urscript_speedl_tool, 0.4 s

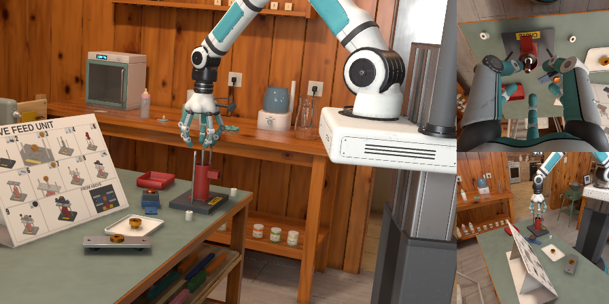R -59 361 1747, 0 100 -1, -98 -1 -21, 63, tips 0 -40 146, 38 -12 146, 23 32 147, -23 32 146, -38 -12 147. Camera 565, 2 22 98, 100 -8 0

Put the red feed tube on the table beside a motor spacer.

speedl(in_tool([-0.008, -0.031, 0.043, 0.00, -0.01, -0.15]), a=5)
rq_move(152)
set_thumb([0.000, 0.000, 0.000])
set_index([0.000, 0.000, 0.000])
set_middle([0.000, 0.000, 0.000])
set_ring([0.000, 0.000, 0.000])
set_little([0.000, 0.000, 0.000])
